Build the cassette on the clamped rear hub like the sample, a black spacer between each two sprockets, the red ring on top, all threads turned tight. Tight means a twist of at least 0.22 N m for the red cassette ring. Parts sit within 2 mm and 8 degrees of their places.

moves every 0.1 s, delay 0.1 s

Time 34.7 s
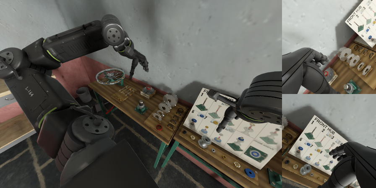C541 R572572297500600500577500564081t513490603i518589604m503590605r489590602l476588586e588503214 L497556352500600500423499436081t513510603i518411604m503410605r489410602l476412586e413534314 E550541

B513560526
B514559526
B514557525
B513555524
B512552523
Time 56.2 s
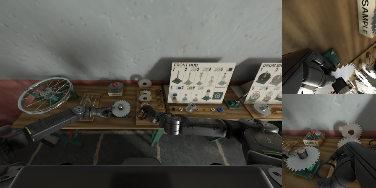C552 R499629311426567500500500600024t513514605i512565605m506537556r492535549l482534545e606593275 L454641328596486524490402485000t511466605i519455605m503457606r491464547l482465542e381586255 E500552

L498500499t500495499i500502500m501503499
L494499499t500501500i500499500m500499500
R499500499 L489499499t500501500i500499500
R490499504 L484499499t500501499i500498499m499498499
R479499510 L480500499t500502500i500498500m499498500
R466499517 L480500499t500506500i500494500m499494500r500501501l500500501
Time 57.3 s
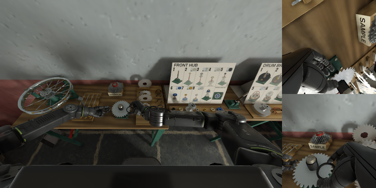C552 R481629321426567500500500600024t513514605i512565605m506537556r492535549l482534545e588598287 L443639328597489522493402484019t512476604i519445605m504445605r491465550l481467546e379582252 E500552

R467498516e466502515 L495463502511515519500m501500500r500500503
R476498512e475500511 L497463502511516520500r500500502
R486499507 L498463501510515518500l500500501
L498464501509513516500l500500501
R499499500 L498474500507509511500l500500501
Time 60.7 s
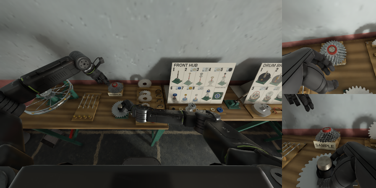C552 R467639328426567500500500600024t513514604i513565605m506537556r492535549l482534545e573604289 L447609353549583473534453418018t513476604i520445605m505445605r491466555l482467550e389564284 E500552

Rt500503500i501497500
R501500500t499500500i500500501
Rt500499500i500501500
Rt499498500i499502500
Rt500498500i500503500
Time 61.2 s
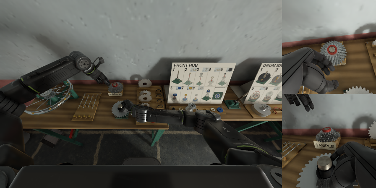C552 R467639328426567500500500600026t514513605i513566606m506537556r492535549l482534545e573604290 L447609353549583473534453418018t513476604i520445605m505445605r491466555l482467550e389564284 E500552

Rt500497500i500503500
Rt499492500i499508500m500500503r500500502l500500501
Rt499491499i499509499m500500504l500499502
Rt498492499i499509499m500500505l500498503
Rt498494499m500500504r500500502
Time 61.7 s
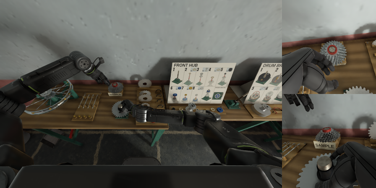C552 R467639328426567500500500600037t513505604i513574605m506537559r492535551l482533547e573604290 L447609353549583473534453418018t513476604i520445605m505445605r491466555l482467550e389564284 E500552

Rt498497500l500500501 L509499502501501502500e506496508
Rl501500501 L522499508502503504500e514489518
R501494499t499503501i500496501r500499503l500501502 L538499515504506507500e526483530
R503484499t500509501i501491501m500500499r500499501l500501500 L551498522506509510500e538476539
R510474499502498499500m500500497r500499499l500501499e511484510 L559498525508511513500e549479542
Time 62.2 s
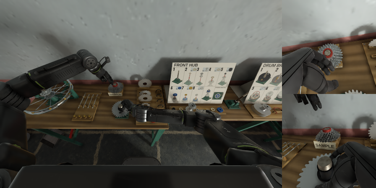C552 R467638328426567500500500600040t512503604i512575605m506537562r492535554l482532549e573603290 L455609357544586473533457416018t513476604i520445605m505445605r491466555l482467550e393561288 E500552

R521468498505495496500l501500498e522474512 L562499526510512516500e557480542
R532470498509490491500t500497500i500503500m500500502r500500502l500500501 L563501526511514518500e564481540
R540479498514486486500r500500502 L564503526512515519500e570486535
R542488498517483483500 L564506525512515519500e574494530
R541493498518481481500r500500501l500500501 L564509525512515519500e578499524
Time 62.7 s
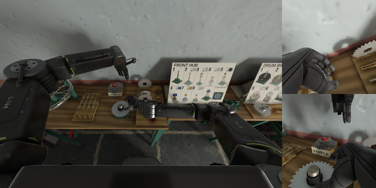C552 R478628328434575501489489599035t513507605i513572606m506537562r492534555l482533549e582593293 L479610368517596479523476406018t513476604i520445605m505445605r491466555l482467550e416553305 E500552

R538496498518481481500 L563513525512515519500
R535497498519481481500 L562515525511515518500
R533499498519481481500 L560518524510514516500
R532500498519481480500 L558523524510512514500e589533491
R530502499518481480500 L547528519508509511500e582540483
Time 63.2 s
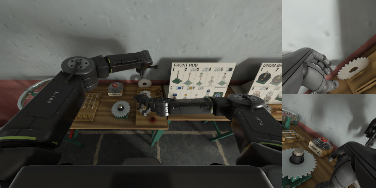C552 R493628328455589508457471585036t513506605i513573606m506537563r492534555l482533550e595580293 L504616380488599493507493400018t513476604i520445605m505445605r491466555l482467550e449555312 E500552

R529503499518481480500 L530535512505506508500e566539479
R528504500518481481500 L512536505e546531480
R528505500519481481500 L501531501
R528506501519481480500 L496521499
R528509501519481480500 L496512498
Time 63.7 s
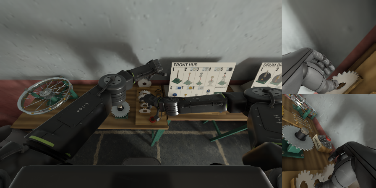C552 R506629329477594525428466560036t513506605i513573606m506537563r492534555l482533550e602569292 L513629386479598499500499400018t513476604i520445605m505445605r491466555l482467550e474568305 E500552

R529510501518481480500
R530511502518481481500
R531512502519481481500e510485493 L498500497
R532513503519481481500
R534516503519481480500
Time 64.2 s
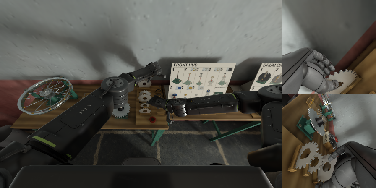C552 R520634331493588546407477529036t513506605i513573606m506537563r492534555l482533550e607562289 L513631386479598500500499400018t513476604i520445605m505445605r491466555l482467550e475570304 E500552

R536520505518481480500
R534525507516484482500
R527530508513487486500
R517531508509492491500
R508528507
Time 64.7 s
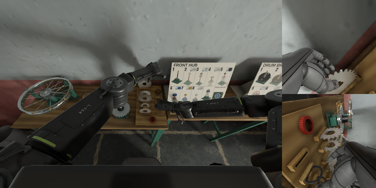C552 R534643334500576565400498503036t513506605i513573606m506537563r492534555l482533550e610562284 L513631386479598500500499400018t513476604i520445605m505445605r491466555l482467550e475570305 E500552

R503519505
R500510502
hold
hold
hold
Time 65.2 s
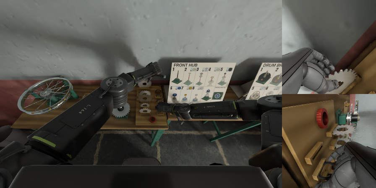C552 R535650336500574567400500500036t513506605i513573606m506537563r492534555l482533550e610568284 L513631386479598500500499400018t513476604i520445605m505445605r491466555l482467550e475570305 E500552

hold
hold
hold
R497499499
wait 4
R499499500t500503500i500497500 L497498498501500500500t500496500i500505500m500505500
L495498498
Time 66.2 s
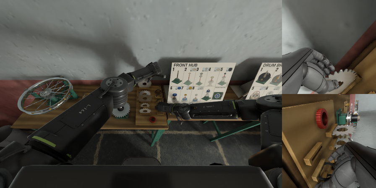C552 R535650336500574567400500500036t513506605i513573606m506537563r492534555l482533550e609568284 L513631386479598499500499400018t513476604i520445605m505445605r491466555l482467550e475570304 E500552

Ri500497500 Lt500496500i500505500m500505500
Rt500503500i500496500 L496498498t500496500i500505500m500505500
Ri500496500 Lt500496500i500505500m500505500
Rt500503500i500496500 Lt500496500i500505500m500505500
Rt500503500i500495500 Lt500496500i500506500m500505500
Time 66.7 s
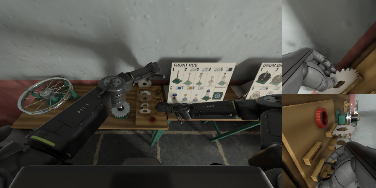C552 R535650337500574567400500500030t513510605i513568606m506537563r492534555l482533550e609568284 L512631386479598500500500400005t513470604i520453605m505453605r491466555l482467550e473570305 E500552

Rt500503500i500495500 Lt500496500m500504500
Rt500504500i500500499 Lt500499499i499502499m500501499
Rt500505500 Lt500493497i498503498m499503498r500500499
Rt500501499i500497499 Lt501487495i498505497m499505497r500500497l500500498
Rt500504499i500491499m500500498r500500499l500500499 Lt501484494i499504497m499506497
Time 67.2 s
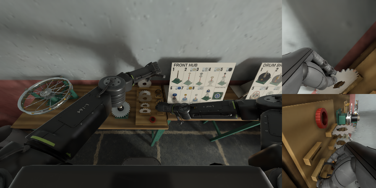C552 R535650337500574567400500500025t513513605i513566605m506537563r492534555l482533550e609568284 L512631386479598500500500400000t513469604i520458606m505457605r491466555l482467550e473570305 E500552

Rm500500497r500500497l501500498 Lt502484494m500505497
Rt500505500 Lt502484494i498506497m500506497r500500498l501500498
Rm500500497l501500498 Lr500500498
R500498499i501494500m500500497r499500498l500500498 L499497498r500500498l500500498
R499492499t500506499r499500498l500500498 L498488497
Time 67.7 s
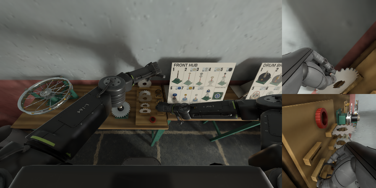C552 R535650337500574567400500500025t513513605i512564605m506537560r492534553l483533548e610568284 L512631386479598500500500400000t513467604i520457605m506457605r492466552l483467547e473570305 E500552

R498484498499501501500m500500497r500500498 L495478497499499498500t501486495r500500498l500500498
R495475495495505505500 L482470493496493492500
R491469491489510510500 L468468487493487486500
R487471487485515515500e505484498 L456474483490482481500r500499498l500499499
R484476484482517518500r499501499l500501499 L451482481488480478500e430494507
